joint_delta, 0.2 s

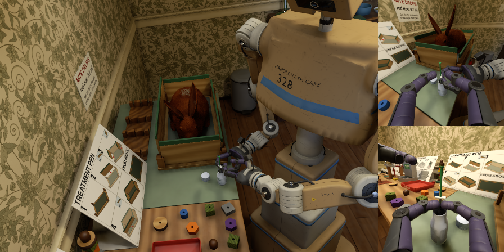R joints -22 10 -50 76 60 29 114, 300 -196 88, 100 1 -1, 1 -100 0, 1, tips 0 -10 130, 0 7 131. L joints 31 6 -53 71 -51 9 104, 302 -131 165, -12 -96 -26, -99 12 -1, 16, tips 0 17 145, 0 -16 147. Torso joints 620. Base. Camera 850 468 984, -43 -66 -61, -78 62 -12

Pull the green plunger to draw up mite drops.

R500500500500500500500499t500505498i500489492 L501501501499498504500500t500500500i500500500 B500500500
